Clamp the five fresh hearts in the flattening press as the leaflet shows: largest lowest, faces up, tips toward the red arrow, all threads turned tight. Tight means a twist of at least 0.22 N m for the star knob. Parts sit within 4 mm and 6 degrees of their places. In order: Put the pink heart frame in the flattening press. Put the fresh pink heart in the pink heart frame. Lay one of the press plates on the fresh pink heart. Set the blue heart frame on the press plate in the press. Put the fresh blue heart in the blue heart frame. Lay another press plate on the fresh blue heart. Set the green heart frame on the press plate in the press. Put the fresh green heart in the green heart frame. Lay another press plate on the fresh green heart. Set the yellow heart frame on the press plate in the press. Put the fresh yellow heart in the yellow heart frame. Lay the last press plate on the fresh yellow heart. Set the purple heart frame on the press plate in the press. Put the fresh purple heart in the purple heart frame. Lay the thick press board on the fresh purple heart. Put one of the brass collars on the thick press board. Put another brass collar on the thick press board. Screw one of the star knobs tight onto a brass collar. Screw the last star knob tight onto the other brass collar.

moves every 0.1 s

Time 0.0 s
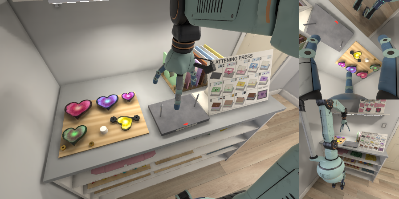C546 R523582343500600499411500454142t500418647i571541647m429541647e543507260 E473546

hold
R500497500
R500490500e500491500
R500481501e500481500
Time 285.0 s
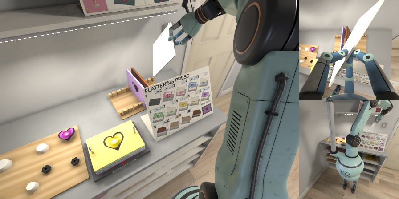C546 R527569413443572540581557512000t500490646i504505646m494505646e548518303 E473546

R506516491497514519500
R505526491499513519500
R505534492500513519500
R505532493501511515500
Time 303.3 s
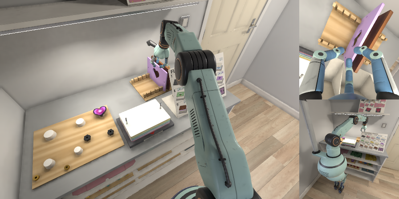C546 R514621445484595527586500552028t500478647i519511647m481511646e533559341 E473546

B512479500
B509483500
B507487500
B505491500
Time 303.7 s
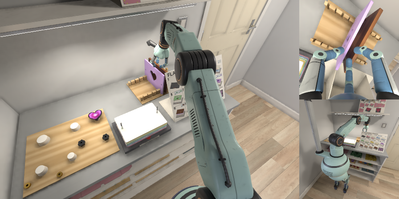C546 R513621445484595527586500552028t500478647i519511647m481511646e533559342 E473546

hold
hold
hold
hold
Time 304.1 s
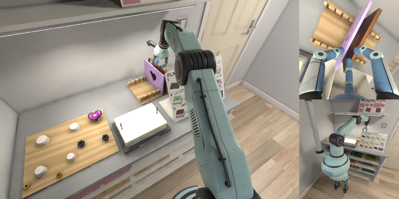C546 R514621446484595527586500552028t500478647i519511647m481511646e534559342 E473546

hold
R499508503500499500500
R498516505500498500500
R497520505
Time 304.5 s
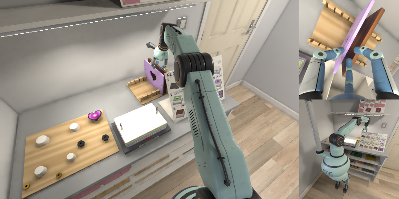C546 R513626447483595526585500553028t500478647i519511647m481511646e533562344 E473546

R498521505
R498519504
R498517503
R499510502
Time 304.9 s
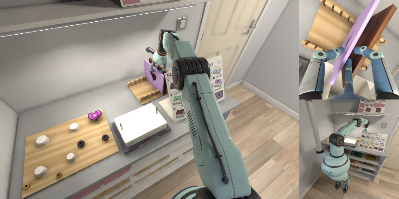C546 R512633448483595527585500553028t500478647i519511647m481510646e533567346 E473546

R500504501
Rm501502501
hold
Rt500505500i495497500m504500501
Rm505499500
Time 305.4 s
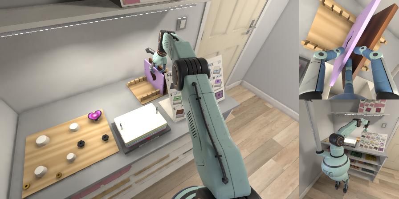C546 R512634448484595527585500553026t500479647i518511647m481509647e533568346 E473546

Rt500505500i495497500m506498500
Rt500505500i495497499m506498499
Rt500505500i495497500m505498500
Rt500505500i495497500m505497500
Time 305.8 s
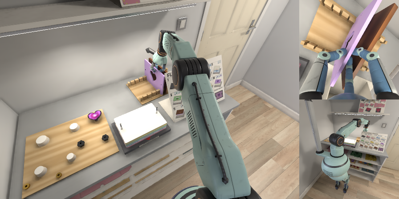C546 R512634448483595527585500553012t500485647i512507647m488507647e533568346 E473546

Rt500500499i495497500m504497500
Rt500499499i494496499m500500499
Ri494496499
Rt500501500i497498499m502499499
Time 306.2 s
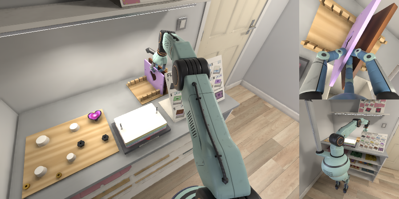C546 R512634448483595527585500553009t500483647i508505648m489506646e533568346 E473546

Rt500512495i487492491m515491492
Rt500522489i476485480m526485482
Rt500528482i470481470m531482473
Ri471482472m528483475
R500497500m528483475
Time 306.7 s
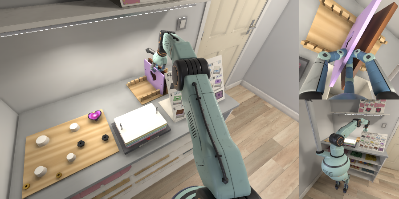C546 R512634448483595527585500553002t500487646i505504645m495504644e533568346 E473546

R501487499t500526484
R502476498
R503468496
R504464493
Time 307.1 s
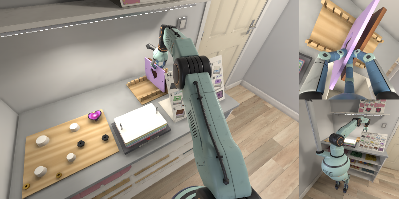C546 R513625447483595527585500553002t500487646i505504645m495504644e533565344 E473546

R507461488
R510461484501500500500
R511459482503500502500
R512459481504500503500
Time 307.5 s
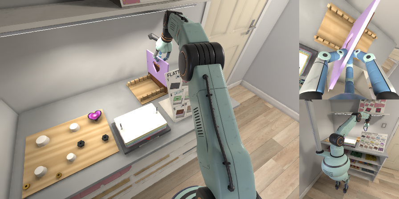C546 R516608441482594529585500553002t500487646i505504646m495504644e536549337 E473546

R512459481504500503500
R509460481504500504500
R499468479501499507500
R485476475497498512500
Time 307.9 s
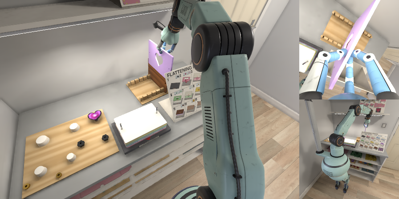C546 R519592433476591533585503553002t500487646i505504645m495504644e539534325 E473546

R470493473493498517500
R462507470489498520500
R466513460489497523500
R475512451491497524500
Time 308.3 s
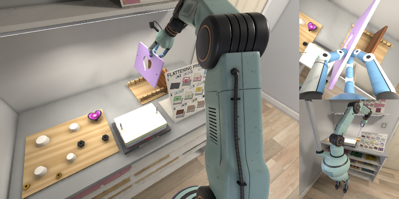C546 R504593418450584521578533553002t500487646i505504646m495505644e540528318 E473546

R484510443493497524500
R490511441494497524500
R494513440494498524500
R497516439493499524500
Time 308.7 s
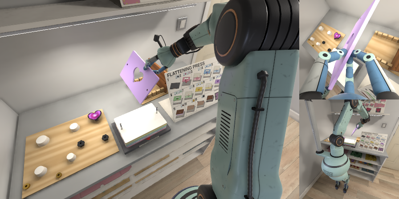C546 R498596396426565513562559552002t500487646i505504646m495505644e543520307 E473546

R500521440492500524500
R503527442491501524500
R506533445489502524500
R509538449488503523500
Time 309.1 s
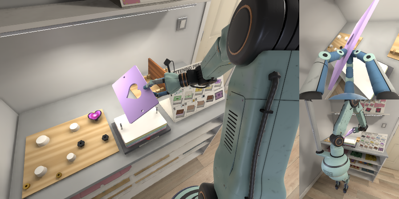C546 R498607367406533509534585540002t500487646i505505646m495505644e547519307 E473546

R513542453487504522500
R515546455486505521500
R516547457485505521500
R516545459486505520500
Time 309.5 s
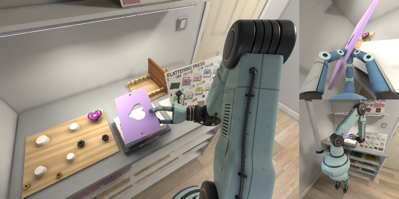C546 R503623350401508513511597523002t500486646i505505646m495505644e558537327 E473546

R513537467489504516500
R509527475492503512500
R504515486495501507500t500526483
hold
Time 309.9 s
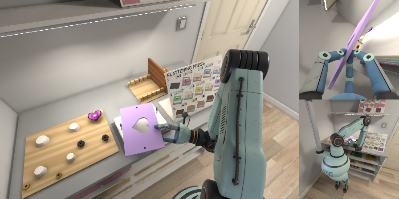C546 R509637337403490520491599508002t500486646i505505646m495505644e568558339 E473546

hold
hold
hold
hold
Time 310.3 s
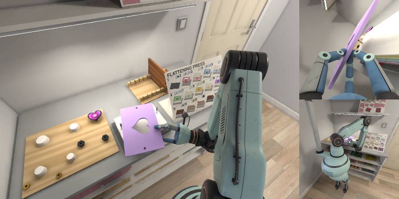C546 R509637337402490519491599507002t500486646i505505646m495505644e568558339 E473546

R500500499
hold
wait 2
R500502500498503502500
R500505500496505503500
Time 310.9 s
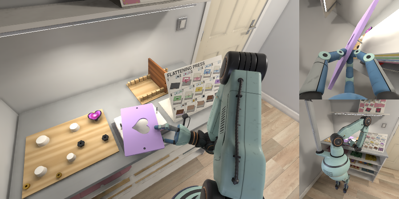C546 R509637337403489521490599506002t500486646i505504646m495505644e568559340 E473546

R499509500495506503500
R498512500495507503500
R499518500497505502500
R500523500
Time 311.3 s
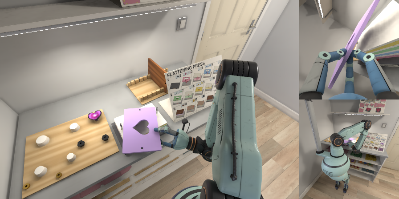C546 R508643337405488530488599501002t500486646i505505646m495505644e569568343 E473546

R500522500
R500519500
R500513500
R500509500
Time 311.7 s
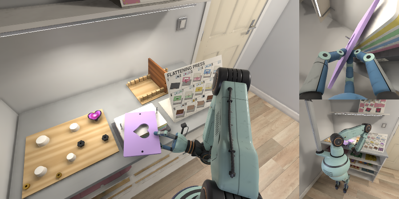C546 R508652337406488530487599501002t500486646i505505646m495505644e570577346 E473546

R500507500
R500506500
R500504499
hold
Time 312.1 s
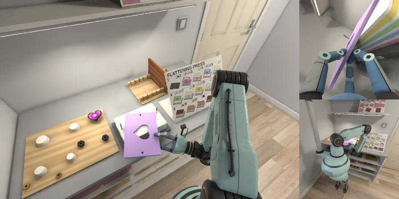C546 R508655337405488530488599501002t500486646i505504646m495505644e570580347 E473546

hold
hold
R500500501500500500500t500514493i484490488m515490489
R501500501t500499500i499500500m501500500
R501501500t500498500i502501500m498501500
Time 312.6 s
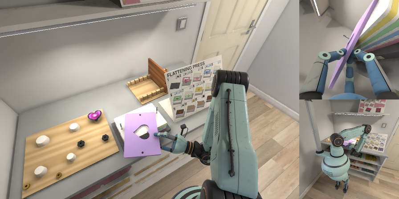C546 R508654337405488530488599501002t500486646i506504646m495505644e570580347 E473546

R501501500t500496500i503502500m497502500
R502501500t500492499i510506499m490505500
R502501500t500491499i510506500m490505501
R502501501t500494500i509505501m490504502
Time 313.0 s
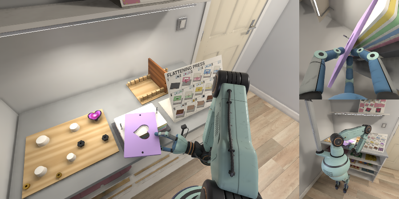C546 R509655337406488530488599501015t500479646i511508646m490508645e571580347 E473546

R501501501t500501500
Ri503501501
Rt500503500m498501500
hold
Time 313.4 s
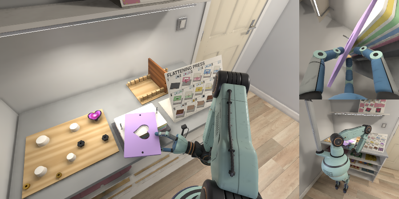C546 R509655337406488530488599501027t500478646i518511647m482511646e571581347 E473546

hold
R509499501t500488500i511506499m489506500
R518497503t500476500i521512499m479512500
R523494501t500467501i530517500m470517501
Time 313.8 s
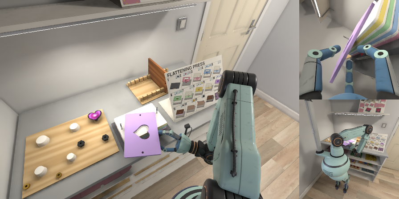C546 R513655338406488531488599501046t500468647i526516646m474515647e576579345 E473546

R525491497t500468500i529516500m471517500
R526487493500498499500i520511500
R525481490500493497500
R519470487502483494500
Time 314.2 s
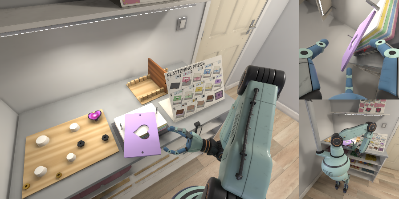C546 R525647334403491523491600500110t500437647i555531647m445532647e587570337 E473546

R511462484504473491500
R506460483505468489500
R502461483506467488500
R497467485508467487500
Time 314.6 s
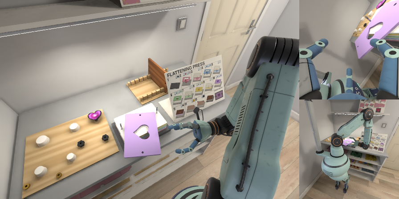C546 R528631325403509477507599508112t500436647i555532647m445532647e576543327 E473546

R491473487511468487500
R486480489514469487500
R483485491516470487500
R480489492516471488500
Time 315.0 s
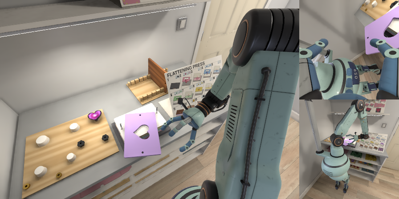C546 R522624319427536442517592536112t500436647i555532647m445532647e556527316 E473546

R478492492517472488500
R476495493519473488500
R475497494520474489500
R474500494521474489500
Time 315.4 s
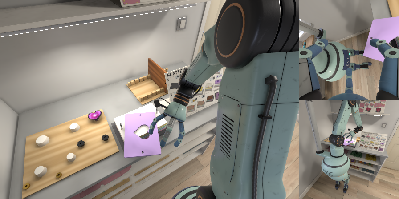C546 R513623316464565434511574567112t500436647i555532647m445532647e540517303 E473546

R473502495522474490500
R472504496522474492500
R471507498523475494500
R469512501525476496500
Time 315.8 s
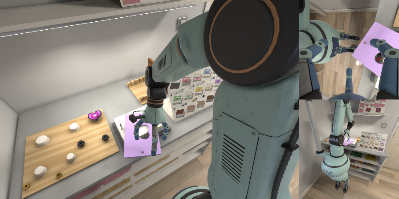C546 R501626315497588453487546588112t500436647i555532647m445532647e531512289 E473546

R468517504526477499500
R468522508526478502500
R469526511525479505500
R475522510520483506500
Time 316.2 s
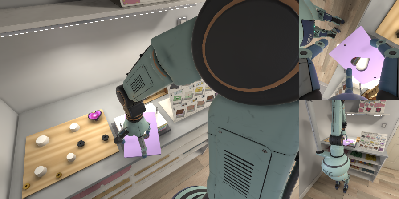C546 R488637320503599489456511589112t500436647i555532647m445532647e527511283 E473546

R482516507515487505500
R491509504509493503500
hold
hold
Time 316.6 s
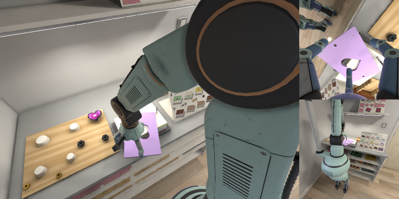C546 R484640322500600501447500585112t500436647i555532647m445532647e525511282 E473546

hold
R503511499499501500500
R504521498
R503521498500501500500
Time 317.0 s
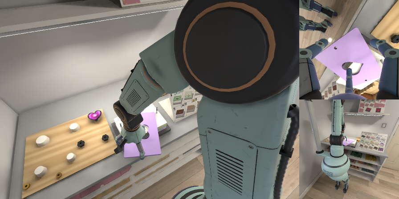C546 R485646321500600500448501586112t500436647i555532647m445532647e523513285 E473546

R502517499
R502515499
R501513500
R500508500
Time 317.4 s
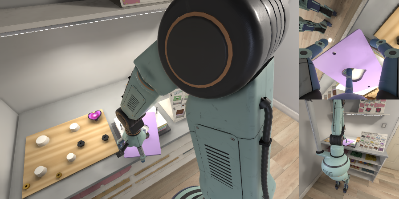C546 R485652321500600500449500586112t500436647i555532647m445532647e519515289 E473546

hold
hold
hold
Rt500508500i496498500m504497500
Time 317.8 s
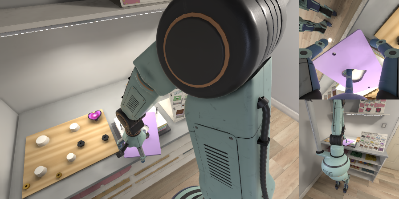C546 R485652321500600500449500586111t500436647i555532647m445532647e518515289 E473546

hold
Ri496498500m504497500
Rt500501500i496498500m505497500
Ri501500500
Rt500495500i499500500m501500500
Rt500503500i490494500m510494500
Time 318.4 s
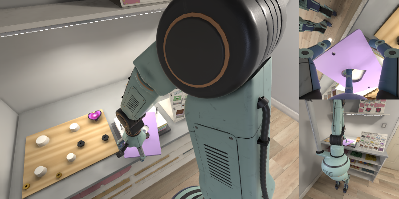C546 R485652321500600500449500586102t500441647i553530647m449529646e518515289 E473546

Rt500516499i475486498m523487498
Rt500528497i462479493m537479492
Rt500526496i461480491m539480490
hold
Ri462482491m540480490
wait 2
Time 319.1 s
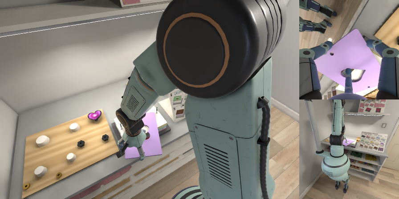C546 R485652321500600500449500586092t500447647i549525647m451526647e518515289 E473546

R500493500
R500482500
R500471500
R501465501500500500500i461484490
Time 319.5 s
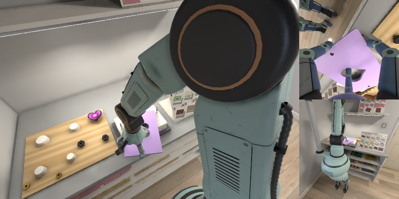C546 R485645321500600500449500586092t500447647i549525647m451526647e523513285 E473546

R503468505500495500500
R506478512500487500500
R509487517501480500500
R511494520501475499500
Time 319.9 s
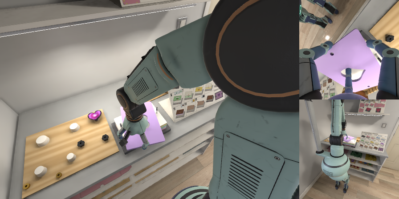C546 R488635326499600499434500575092t500448647i549525647m451526647e529510280 E473546

R512498521501473499500
R512499521501472500500
R511499520501473500500
R511499519502473500500
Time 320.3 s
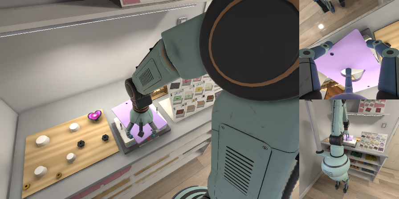C546 R492634334499600498411500547092t500448647i549525647m451526647e529511284 E473546

R511499519502473500500
R511499519502472500500
R511499519501472500500
R511499519501473500500
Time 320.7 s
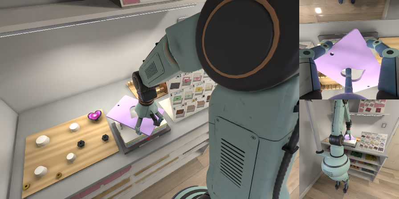C546 R498634343500600498400500500092t500448647i549525647m451526647e529512288 E473546

R511499519502473500500i461484490
R511499519502473500500
R511499520501473500500
R512499520501473500500
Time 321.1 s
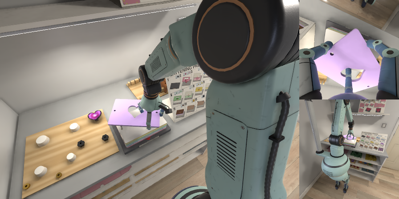C546 R502634351500600499406500465092t500448646i548525647m451526647e529514293 E473546

R511499520501473500500
R512499521501473500500
R511501519501477500500i461485490m541481489
R508504513501484501500
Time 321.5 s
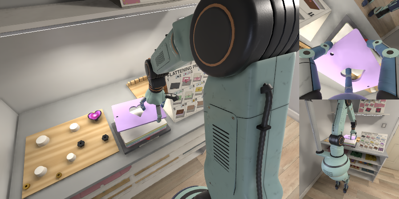C546 R508634361501600499431500428092t500448646i548526647m451526647e530516298 E473546

R504505507500491501500
R501502503
hold
R500499500501500501500
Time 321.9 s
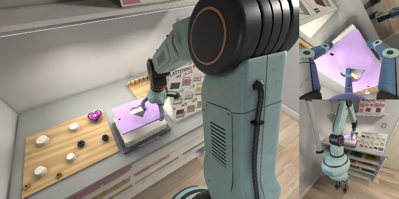C546 R509636363500600499437500422092t500448646i548526647m451526647e530517300 E473546

hold
hold
R501506499500498502500
R501511499499496502500
